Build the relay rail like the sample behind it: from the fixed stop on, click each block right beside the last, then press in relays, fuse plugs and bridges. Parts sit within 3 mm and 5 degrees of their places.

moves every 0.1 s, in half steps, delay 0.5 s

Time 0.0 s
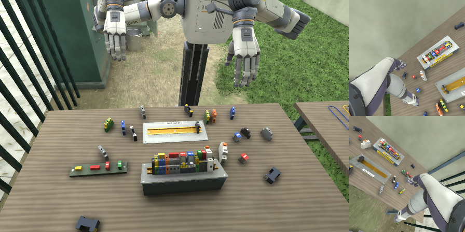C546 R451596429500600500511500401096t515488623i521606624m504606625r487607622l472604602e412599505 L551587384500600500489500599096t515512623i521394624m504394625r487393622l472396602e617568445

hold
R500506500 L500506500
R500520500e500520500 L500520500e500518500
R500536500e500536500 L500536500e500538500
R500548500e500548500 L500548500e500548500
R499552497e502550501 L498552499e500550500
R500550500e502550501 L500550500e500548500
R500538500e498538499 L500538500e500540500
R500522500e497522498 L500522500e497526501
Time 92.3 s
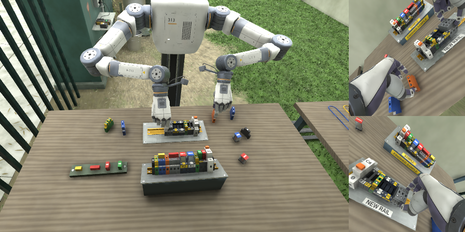C546 R496659385500600500512500401026t514517624i514571625m507545563r490543556l478542551e415618440 L555659410500600500506500600029t515484624i515424625m506457574r490460566l479461560e631607473

Rm500501503r500500502l501498503 Lt500496500i500504500l500500499
Rr500500502l501499503 Lt501490498i501509498m500500497r500500498l500500497
R500496500t500496500i500504500m500500501r500500502 Lt501486497i501513497r500500497l501500497
R496474500r500500502 Lm500500497
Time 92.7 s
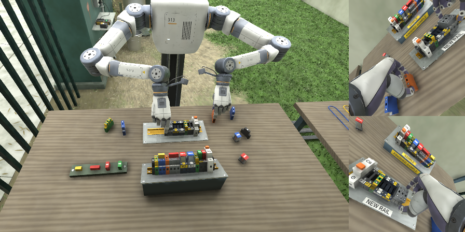C546 R496659385500600500512500401035t515512624i515581625m507542570r490541561l478541555e415618440 L555660410500600500506500600024t515481624i515428625m506457574r490460566l479461560e631607473

R484452500r500500502l500500501 L497496501t501486497i502514497m500500497r500500497l501499497
R448446502500502500500r500500502 L479478508m500500497r500500497
R408454502500504500500e429468535 L456458516m500500497
R385464502500504500500e415468550 L430442517m500500497r500500497l500500498
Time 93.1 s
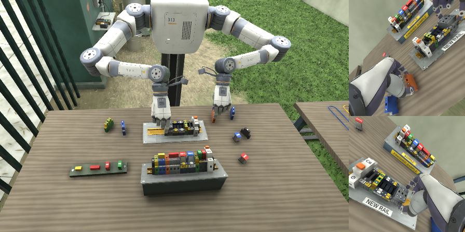C546 R496659385500600500512500401035t515513624i515581625m506543574r490541563l479538558e415618440 L555660410500600500506500600022t515479624i515429625m506457572r490460565l478461558e631607473

R379466501500504500500e418470556 L409436509501498498500
R381468502500504500500e421472563 L395444489501494498500m500500497r500499497l500500498
R382468500500504500500 L388454469500490500500
R380470499502504501500 L381462458500490500500
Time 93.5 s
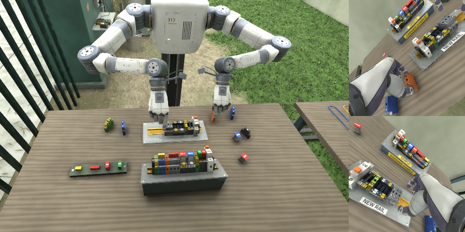C546 R489650386500600500511500401040t515509624i515585625m506543574r490540566l479538559e407613443 L552658411499600500506500600021t515479624i516429625m506457569r491460561l479460555e629606470

R381470502502506501500 L378464454500490500500m500499498r499499499l500499499e374476431
R387470503 L380466455500490500500e373474444
R398472503500504500500 L383468455498490499500e370476456
R424480499 L390484450498490499500m500499499r500499499l500499499e378488470
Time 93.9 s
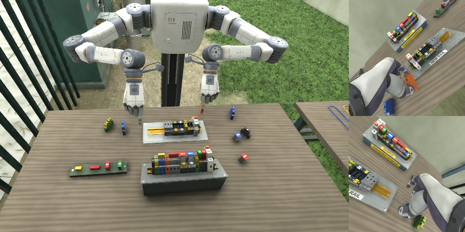C546 R464642386500600500508500400041t515509624i515585625m506543574r490540566l479538559e390607456 L533646411500600500503500600021t515479624i516429625m506457565r491460558l479460553e612602454

R450488498500502500500 L403506443499490502500e390498482
R477494500 L441544442499494502500e428514492
R493498500 L478570447
L504568461
